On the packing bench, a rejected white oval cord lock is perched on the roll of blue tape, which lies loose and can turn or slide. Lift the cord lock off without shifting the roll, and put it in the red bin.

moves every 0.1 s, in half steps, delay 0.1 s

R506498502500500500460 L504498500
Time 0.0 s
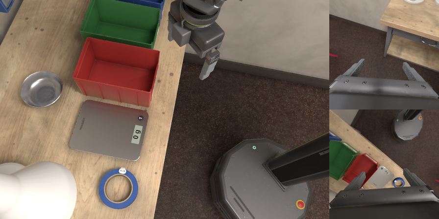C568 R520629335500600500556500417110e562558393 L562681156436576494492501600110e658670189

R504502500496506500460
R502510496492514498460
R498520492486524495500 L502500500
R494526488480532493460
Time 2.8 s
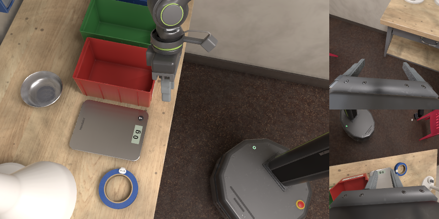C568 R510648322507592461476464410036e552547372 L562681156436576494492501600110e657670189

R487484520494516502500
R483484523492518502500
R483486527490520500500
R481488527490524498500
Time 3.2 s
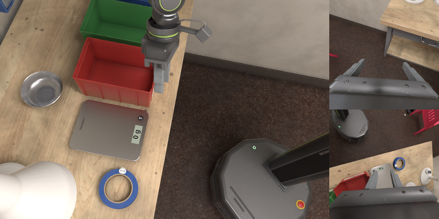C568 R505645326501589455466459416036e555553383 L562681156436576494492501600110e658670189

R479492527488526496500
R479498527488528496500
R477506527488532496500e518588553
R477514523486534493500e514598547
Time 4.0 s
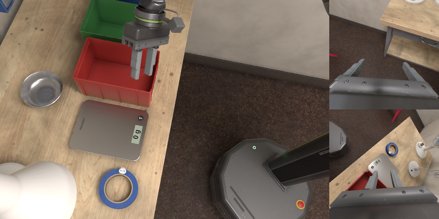C568 R493651334487580441428452450036e561589403 L562681156436576494492501600110e657670189

R475548471485536481500
R476550459485534479500
R476550447487532479500
R478548437487532477500
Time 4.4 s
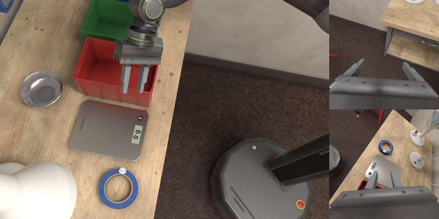C568 R486662327483575436411460477036e560616400 L562681156436576494492501600110e657670189

R483544427487530475500
R487540421489528476500
R489536416491524478500
R493530416491522480500
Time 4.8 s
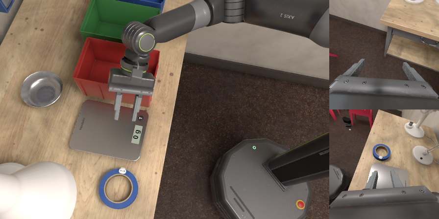C568 R482673311482573434403476501036e556638386 L562681156436576494492501600110e658670189

R497522418493518480500
R501516424495516482500
R503512428495514484500
R504510440497512486500
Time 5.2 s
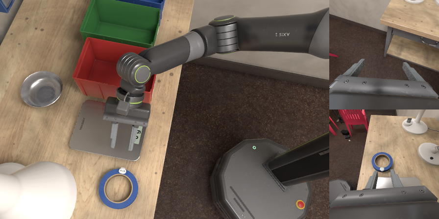C568 R480678293484572432401492515036e552650369 L562681156436576494492501600110e658670189

R506506452498508490500
R505502464498506492500
R505500476
hold
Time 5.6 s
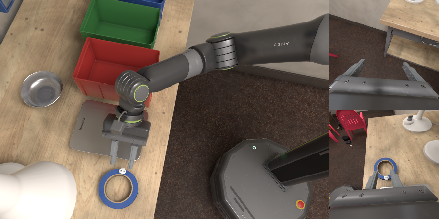C568 R481679283485572432402500521036e551654359 L562681156436576494492501600110e658670189

R504498498500500500500
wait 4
R502498502
hold
R502498502
hold
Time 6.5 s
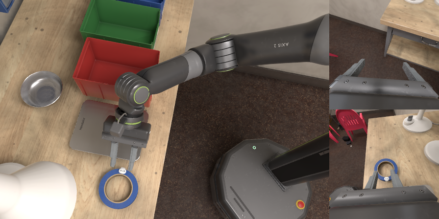C568 R481679282486572432402500521036e550655358 L562681156436576494492501600110e658670189

hold
R502500500
R502512500
R502524498
R500538498
R498546496
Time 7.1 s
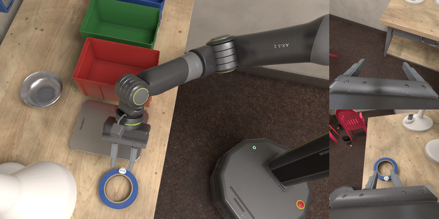C568 R481682282486572432402500521036e551656357 L562681156436576494492501600110e658670189

R498550496
R498546498
R500540498
R500532498
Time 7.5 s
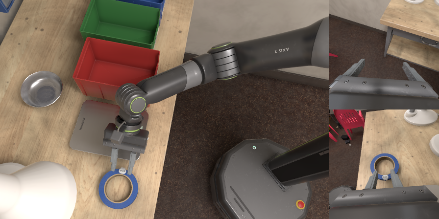C568 R480693282486572432402500521036e553659353 L562681156436576494492501600110e658670189

R500522498
R502514500
R502506500
hold
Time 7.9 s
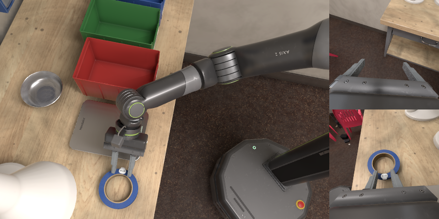C568 R479699281486572432402500521036e554660351 L562681156436576494492501600110e658670189

R502498500
R502498500500500500481
hold
hold
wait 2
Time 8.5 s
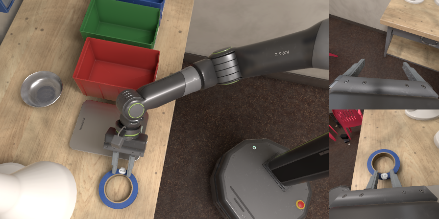C568 R479700281486572432402500521025e554661350 L562681156436576494492501600110e658670189

hold
hold
R504498500500500500496
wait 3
R502482502
R502466502
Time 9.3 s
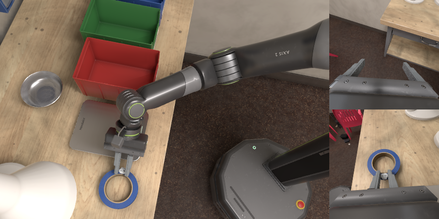C568 R479700281486572432402500521020e554661351 L562681156436576494492501600110e658670189

R502448508
R503436518
R504426540
R506424558
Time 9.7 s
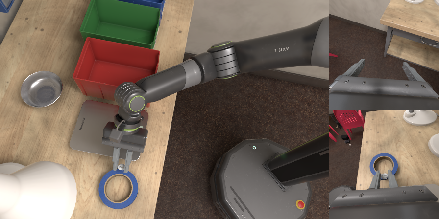C568 R479690283485572432402500521020e552657355 L562681156436576494492501600110e658670189

R503424570
R505426574500500500500
R505432578506500498500
R505442584514500497500
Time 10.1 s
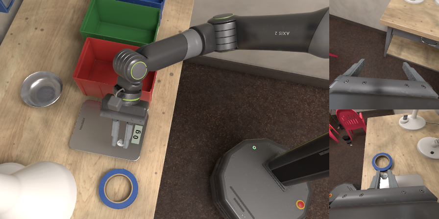C568 R480673298485572432402500521020e551646371 L562681156436576494492501600110e658670189

R504452592524498495500
R506464598530498495500
R504478600534500493500
R504490602536500493500
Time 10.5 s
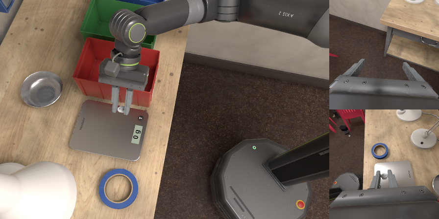C568 R480663318488582444402500520020e550631384 L562681156436576494492501600110e658670189

R504498602534500493500
R506506600530500493500
R507518586522498495500
R506530564514498499500
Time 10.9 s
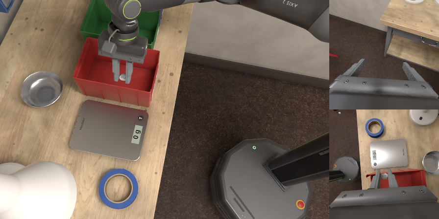C568 R480663340493594467402500520020e550622389 L562681156436576494492501600110e658670189

R505538538508500500500
R503538518
R504522504
hold
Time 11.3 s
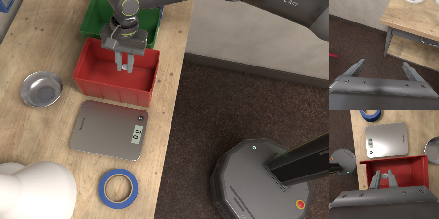C568 R481671350495596473402500520020e552623391 L562681156436576494492501600110e658670189

R504498500
hold
R504500500
R504520498
R504544498
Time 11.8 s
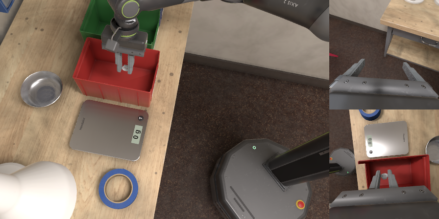C568 R481672350494596473402500520020e553624391 L562681156436576494492501600110e658670189

R504566498
R504578498500498500500
R504582498
R504578498
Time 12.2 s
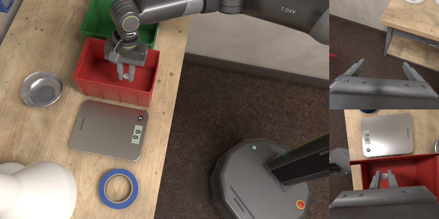C568 R481686350495596473402500519020e554633387 L562681156436576494492501600110e658670189

R504566498
R504552500
R502538500
R502526500
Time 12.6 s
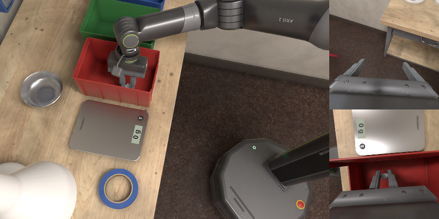C568 R481701350495596473402500519020e555641382 L562681156436576494492501600110e658670189

hold
R504500500
hold
hold
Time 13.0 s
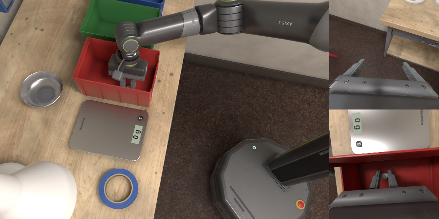C568 R481705350495596473402500519020e555643381 L562681156436576494492501600110e658670189

R504498498500500500513
hold
hold
R502496500
hold
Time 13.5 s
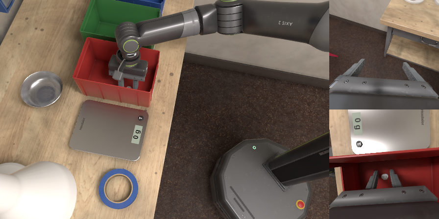C568 R481705350495596473402500519033e555643380 L562681156436576494492501600110e658670189

hold
R504494500
R504476500
R502452500
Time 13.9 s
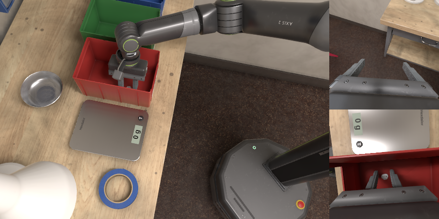C568 R481704350495596473402500519033e555643381 L562681156436576494492501600110e658670189

R502428500
R504412500498500500527
R504400500496500502500
R506392496492500502500
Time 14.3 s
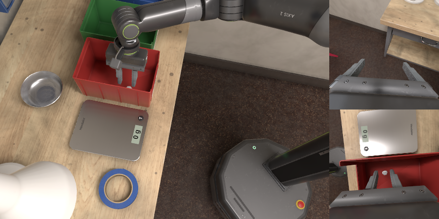C568 R481688350495596472402500519033e555636386 L562681156436576494492501600110e658670189

R515394487482500503500
R525402477474500505500
R533418465472500505500
R538438459476500505500
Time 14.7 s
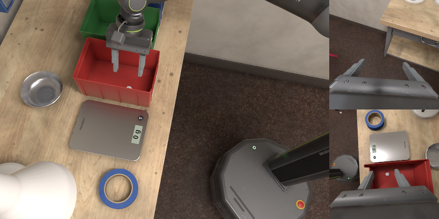C568 R484666347492591459402500519060e556619396 L562681156436576494492501600110e658670189

R536458461482500503500
R529472467486500501500
R517484481
hold
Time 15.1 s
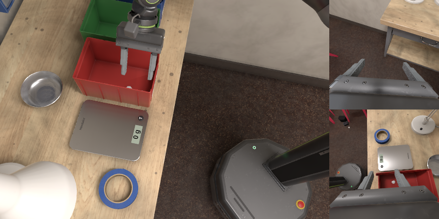C568 R490658339490585448402500519060e560605402 L562681156436576494492501600110e658670189

hold
hold
hold
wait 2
R506496502
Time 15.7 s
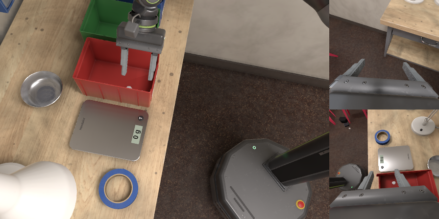C568 R490658338490585448402500519060e560604402 L562681156436576494492501600110e657670189

hold
hold
R506498500
hold
